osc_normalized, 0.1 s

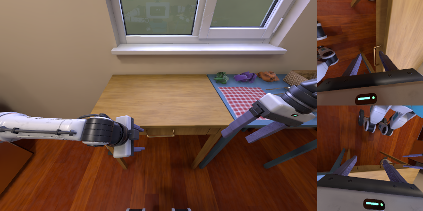R 347 -281 941, 0 33 -94, 0 94 33, 103. L 395 80 828, 38 -25 -89, 92 9 37, 69. Base. Head 0 45. Camera 151 0 1290, 71 0 -71, 0 -100 0

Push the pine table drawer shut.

[0.000, 0.000, 0.000, 0.000, 0.000, 0.000, -0.70, -0.043, 0.072, 0.057, -0.020, 0.063, 0.067, -0.32, 0.000, 0.000, 0.000, 0.000, 0.000]
